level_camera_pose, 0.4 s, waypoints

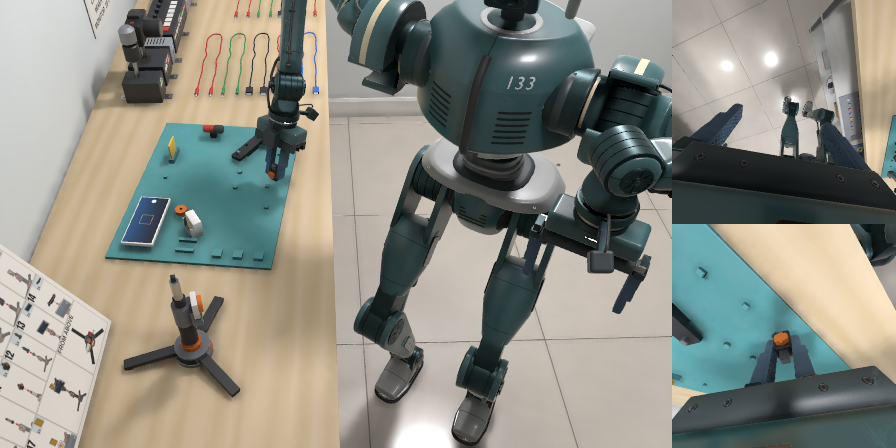R -143 970 1127, -19 95 -23, 81 2 -58, 21. L 312 653 532, 0 100 0, -85 0 53, 110. Base. Camera 1025, 0 71 70, 100 0 0
R464742532481595477581502442021 L578663383500600500415500553110 B500500500

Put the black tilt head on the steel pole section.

R455724499489596476593502465000
